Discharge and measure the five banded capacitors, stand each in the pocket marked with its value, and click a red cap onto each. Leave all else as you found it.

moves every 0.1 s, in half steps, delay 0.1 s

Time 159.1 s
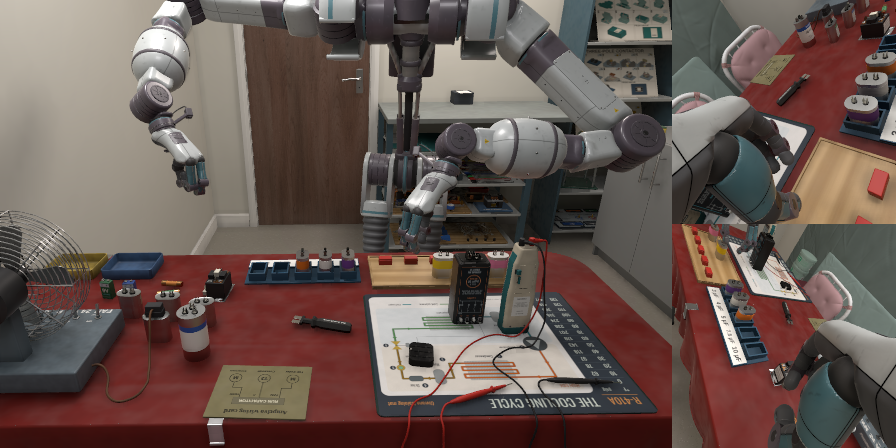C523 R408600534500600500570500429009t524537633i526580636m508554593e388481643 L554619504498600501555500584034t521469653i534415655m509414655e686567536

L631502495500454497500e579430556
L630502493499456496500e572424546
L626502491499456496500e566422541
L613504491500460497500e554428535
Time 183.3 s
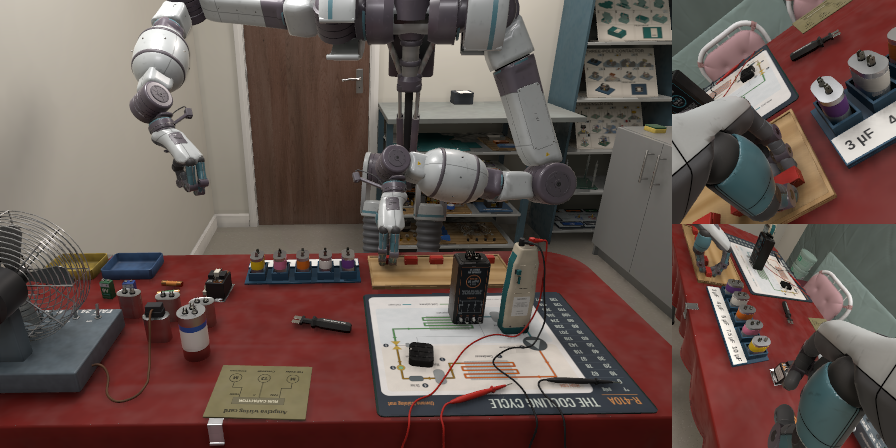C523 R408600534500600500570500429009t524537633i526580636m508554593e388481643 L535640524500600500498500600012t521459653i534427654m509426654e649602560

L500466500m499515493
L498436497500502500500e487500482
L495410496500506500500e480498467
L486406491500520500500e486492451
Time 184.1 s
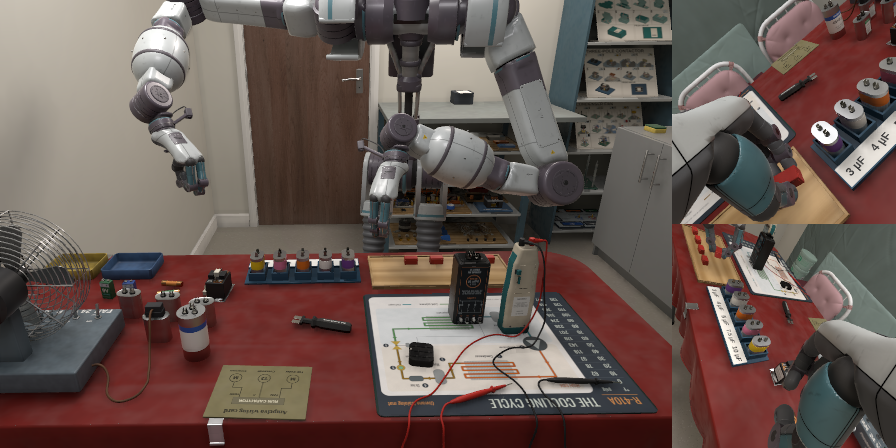C523 R408600534500600500570500429009t524537633i526580636m508554593e388481643 L531618522501600499523501597011t521458653i533426654m509426654e647599547

L464500479501564502500e533452430
L464500479501564502500e530450430
L464500479502564503500e526446431
L465500476502564503500e520444430
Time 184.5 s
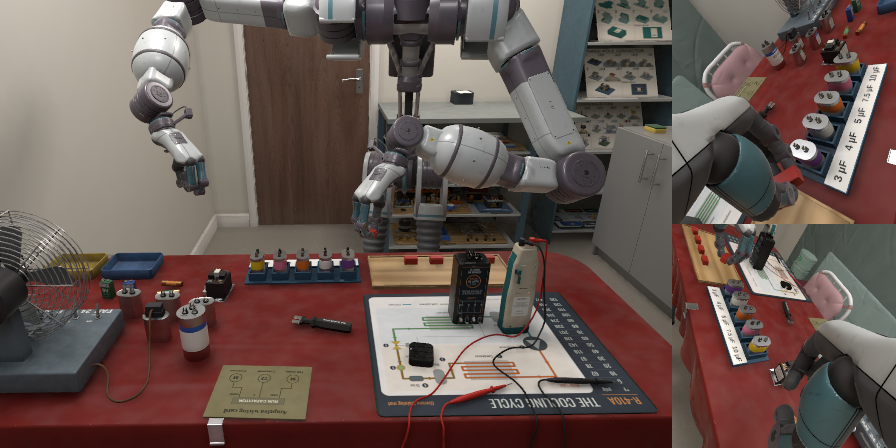C523 R408600534500600500570500429009t524537633i526580636m508554593e388481643 L523617517502600499567500575011t521458653i533426654m509426654e652590533

L466502478502564503500e513444428
L464502479502564503500e502444426
L465500476502562503500
L468498477502558503500
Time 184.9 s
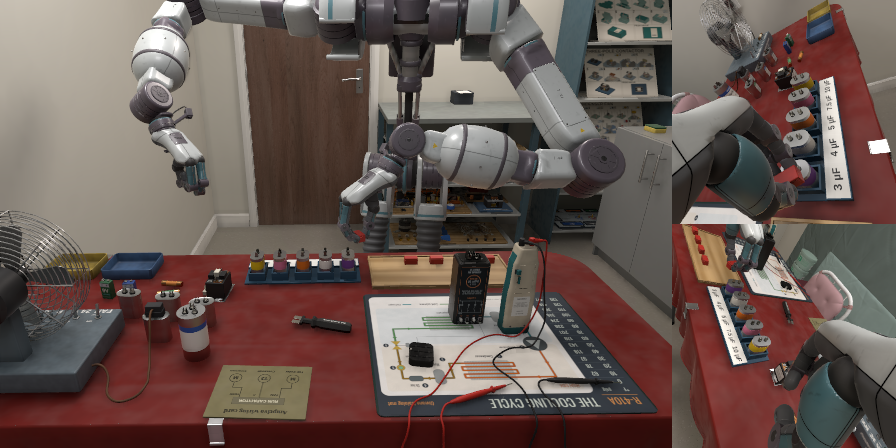C523 R408600534500600500570500429009t524537633i526580636m508554593e388481643 L516617513501600498592500539011t521458653i533426654m509426654e653579518

L470500480504552502500
L476508485504542502500
L484520489503528500500
L494524495501516502500
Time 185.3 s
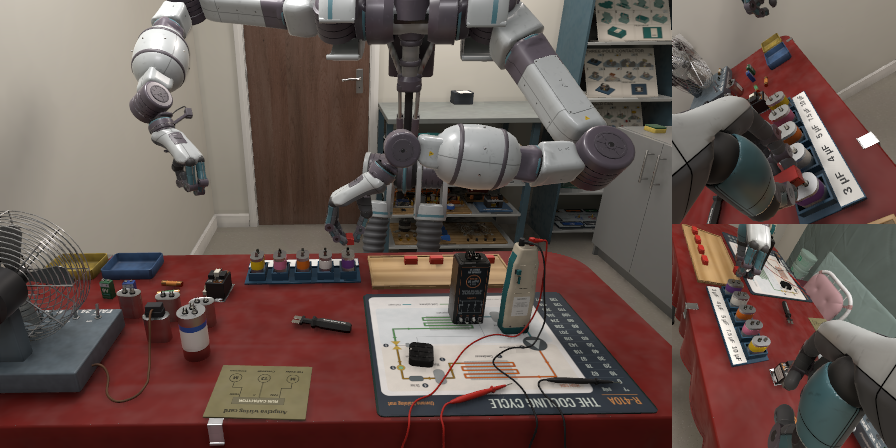C523 R408600534500600500570500429009t524537633i526580636m508554593e388481643 L510618509500600499600500506011t521458653i533426654m509426654e650570506

L496514498501506502500
hold
hold
hold
L502504503
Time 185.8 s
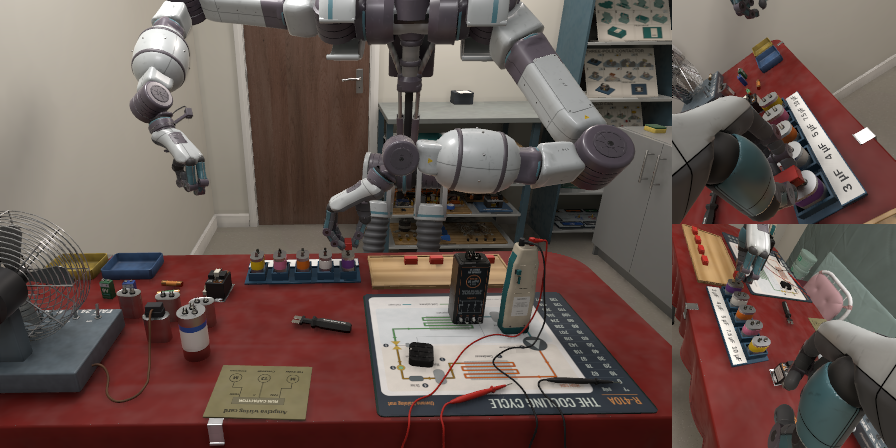C523 R408600534500600500570500429009t524537633i526580636m508554593e388481643 L509621509500600499600500502011t521458653i533426654m509426654e649569505

L502506506498500501500
L502510506
L501514502
L502518499
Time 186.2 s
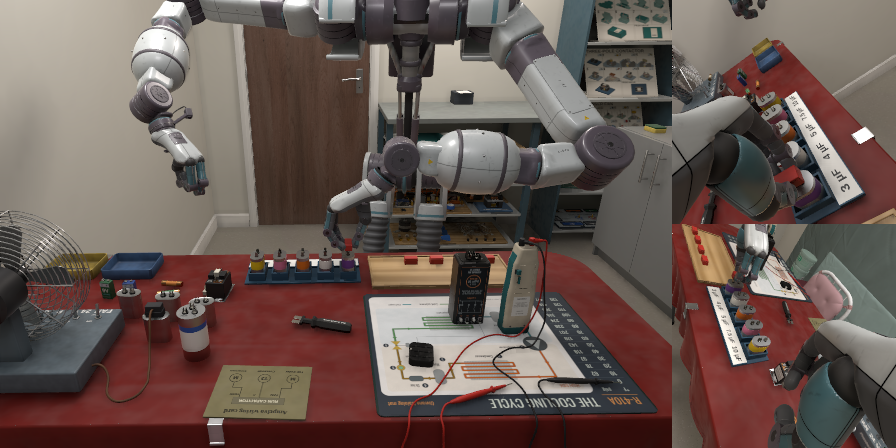C523 R408600534500600500570500429009t524537633i526580636m508554593e388481643 L509621510499600499600501502011t521458653i533426654m509426654e649570506

L500518500
L501518502
L501518502
L501518502
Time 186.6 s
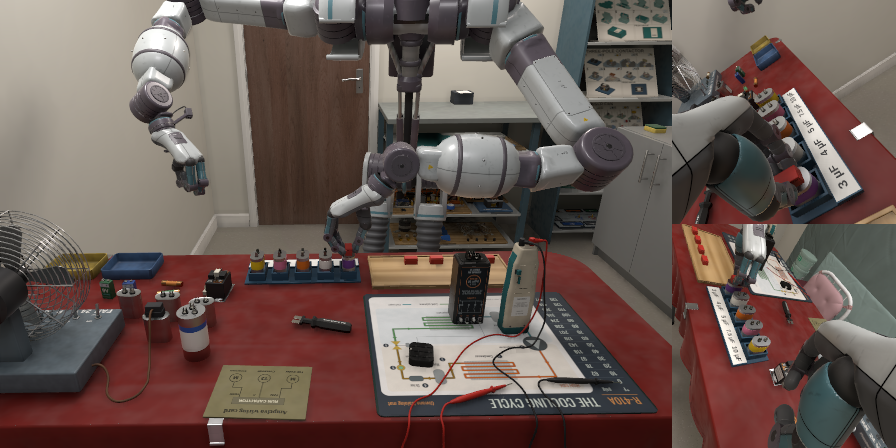C523 R408600534500600500570500429009t524537633i526580636m508554593e388481643 L509625510499600499600501502011t521458653i533426654m509426654e649571507

L501524502
L501526502
L503526500
hold
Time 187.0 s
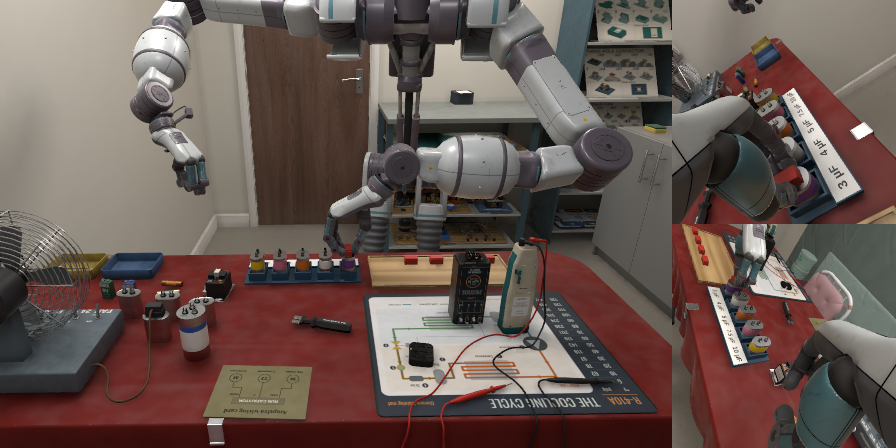C523 R408600535500600500570500429009t524537633i526580636m508554593e388481643 L509625510498600499600502502011t521458653i533426654m509426654e649571507

L503526500
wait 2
L503512500t502483495i499508497m499508497
L503502500t500499500i500501500m500501500
L502500499t500501500i500499500m500500499
Lm500500499
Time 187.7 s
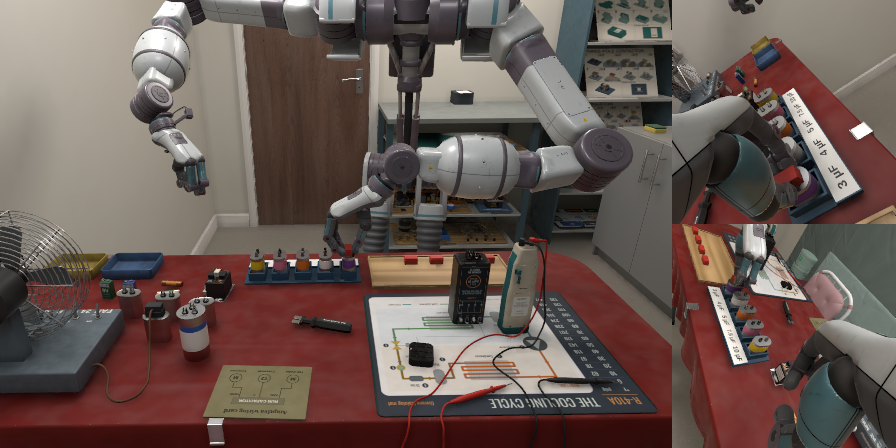C523 R408600535500600500570500429009t524537633i526580636m508554593e388481643 L509625510499600499600501502013t521459653i534426654m509426654e649571507

Lt500500499i500499500m500499500
L501496502t500500499m500499500
L501478502t500504500i500496500m500496500
L501456502t500508500i500492499m500492500
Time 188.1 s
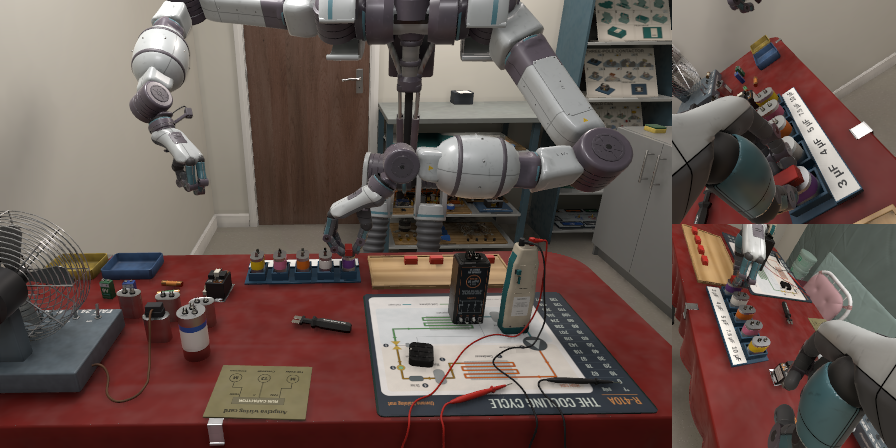C523 R408599534500600500570500429009t524537633i526580636m508554593e388481643 L510625510499600499600501502016t521461652i534424655m509424654e649571507

L512442503500486500500t500506501i500493500e511484494
L527444510500472500500m500497501
L544468515500456500500i500499501
L553494520502444499500
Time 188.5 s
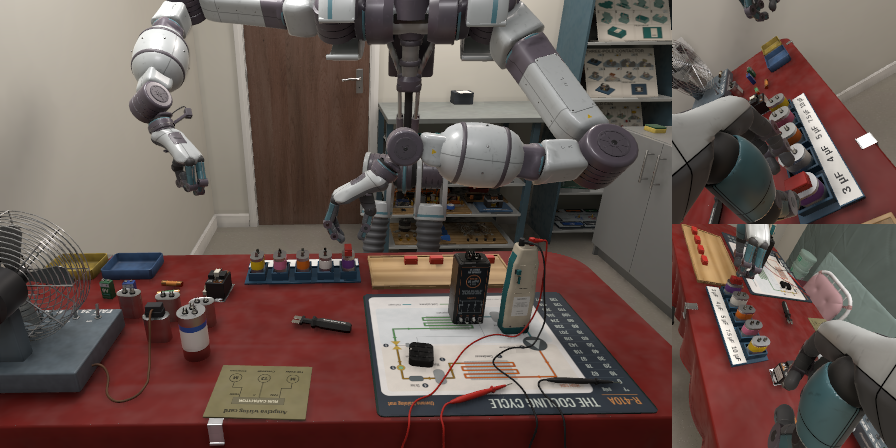C523 R408600534500600500570500429009t524537633i526580636m508554593e388481643 L512615510499600499599501511031t521468653i534416654m509416654e652569507

L560510523500438497500i500501500
L557510522499436498500
L557510522499438498500
L558510521499438498500
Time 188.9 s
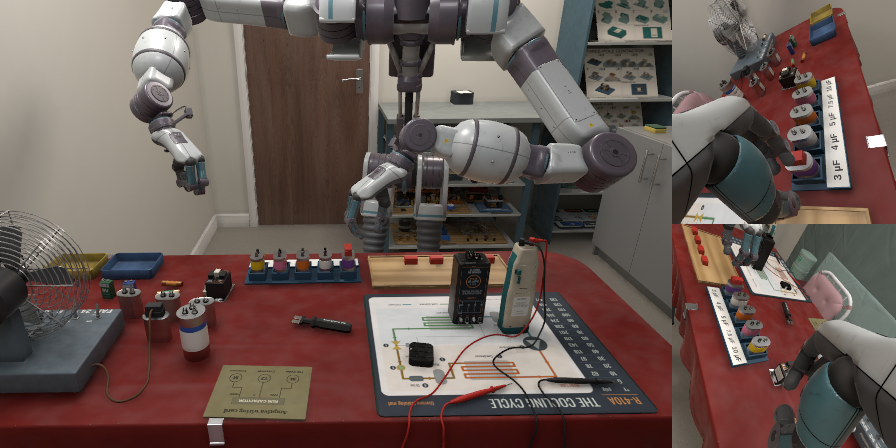C523 R408600534500600500570500429009t524537633i526580636m508554593e388481643 L523615514500600500587501549030t521468653i534417655m509417655e660577521

L558512521499438498500e515540576
L558512521499436498500e508538574
L558512521498436497500e500538573
L558510521499438496500e495538574
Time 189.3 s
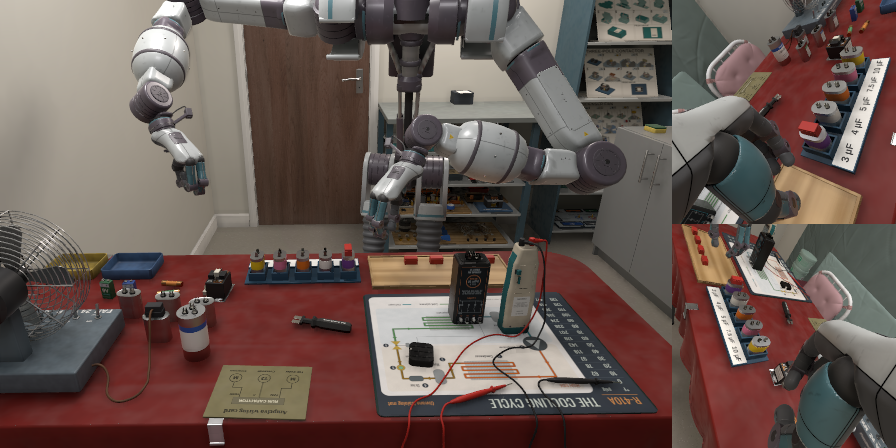C523 R408600534500600500570500429009t524537633i526580636m508554593e388481643 L535616518499600500558501582030t521468653i534417655m509417655e665585537

L557512522500438497500e491538572
L554518522500440497500e490536570
L547536520499448496500e494528565
L538554514499460496500e498518557
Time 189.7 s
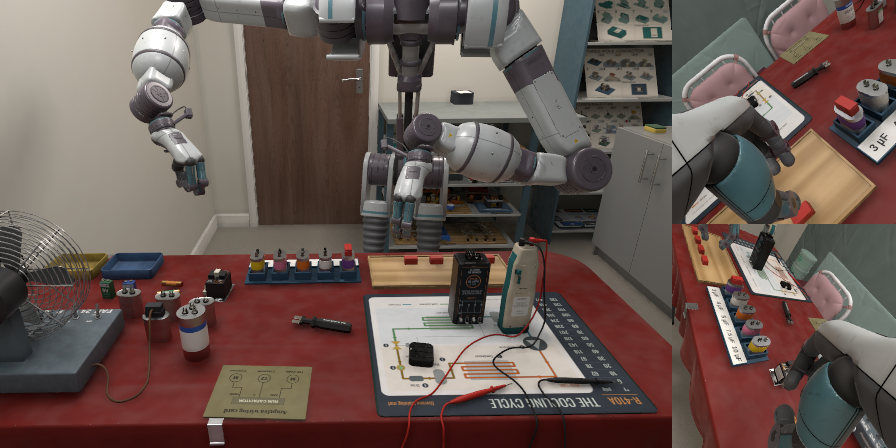C523 R408600534500600500570500429009t524537633i526580636m508554593e388481643 L547619522499600501518500598030t521468653i534417655m509417655e665592552

L522560509498476497500e502510539
L508552504
L501530502499498498500
L500512500
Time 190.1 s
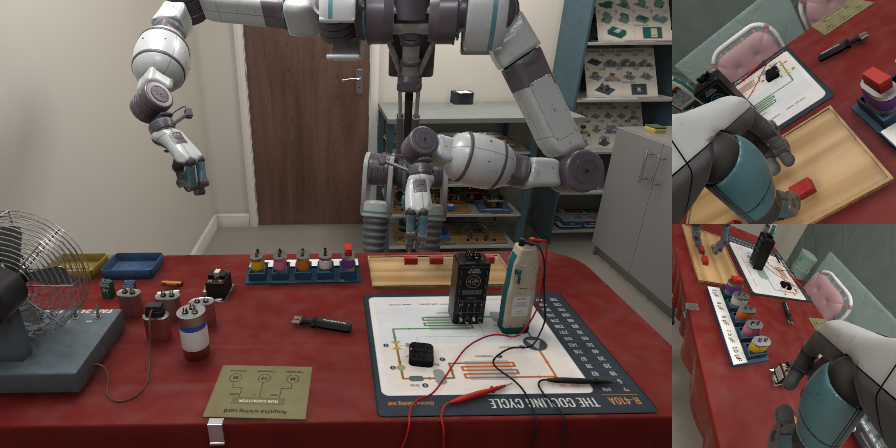C523 R408600535500600500570500429009t524537633i526580636m508554593e388481643 L552628524500600500499500600030t521468653i534417655m509417655e665594560

hold
hold
L500520500
L502542499500498500500
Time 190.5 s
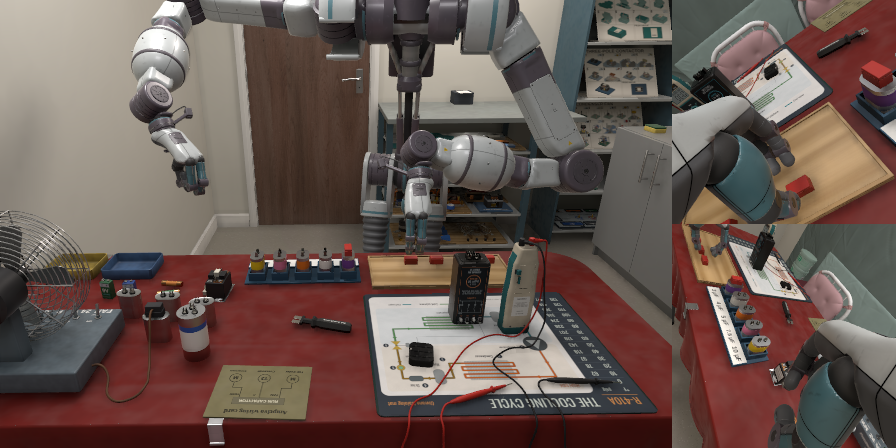C523 R408600534500600500570500429009t524537633i526580636m508554593e388481643 L552630524500600500499500600030t521468653i534417655m509417655e666594561

L503550500
L501540502e505500506
L500524500
hold
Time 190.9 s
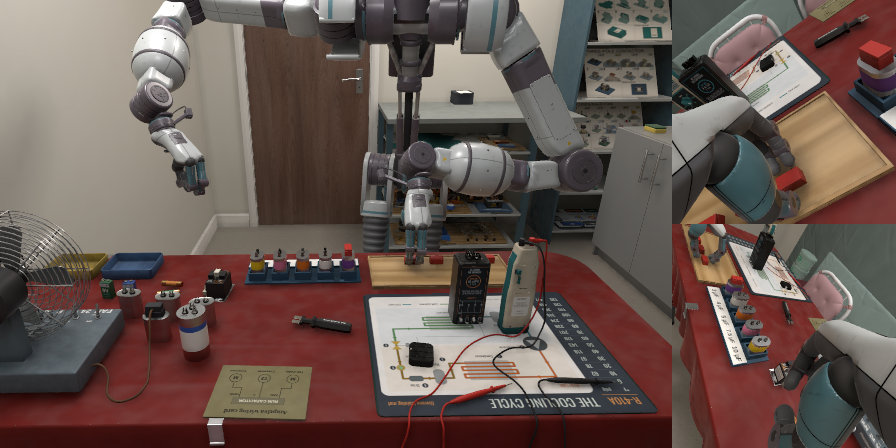C523 R408600534500600500570500429009t524537633i526580636m508554593e388481643 L552638524501600500498500600030t521468653i534417655m509417655e666594563

L500502500
Lt501499500
hold
Lt501496500i500504500m500504500
Lt501495500i500505500m500505500
Lt500494500i500506500m500506500
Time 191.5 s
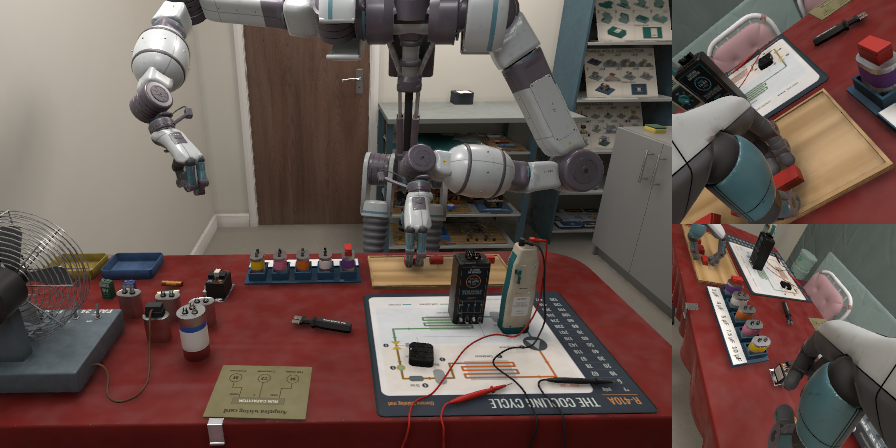C523 R408600534500600500570500429009t524537633i526580636m508554593e388481643 L552640524500600500498500600030t521468653i534417655m509417655e666594563

Lt500494500i500506500m500506500
Lt500494500i500506500m500506500
Lt500494500i500506500m500506500
Lt500498500i500506500m500506500
